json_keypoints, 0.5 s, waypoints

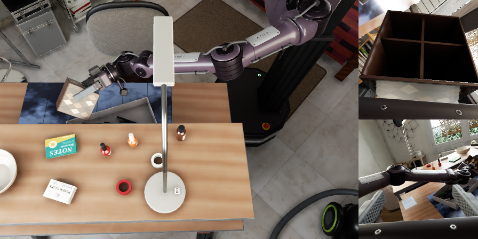R 368 -10 1172, 27 96 -7, 93 -28 -23, 110. L 830 411 956, 80 59 -9, -39 63 67, 100. Camera 506 902 1800, -3 -43 -90, -100 -2 4
{"right": {"points": [335.6, -125.3, 1180.9, 307.8, 8.2, 1187.0, 429.0, -28.6, 1157.6]}, "left": {"points": [734.3, 339.9, 966.4, 807.0, 448.8, 995.7, 854.0, 372.8, 915.6]}}

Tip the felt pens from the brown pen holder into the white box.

{"right": {"points": [335.4, -125.3, 1180.9, 307.6, 8.1, 1186.9, 428.8, -28.6, 1157.7]}, "left": {"points": [745.6, 302.4, 1019.9, 824.5, 407.7, 1030.2, 849.8, 339.5, 947.9]}}
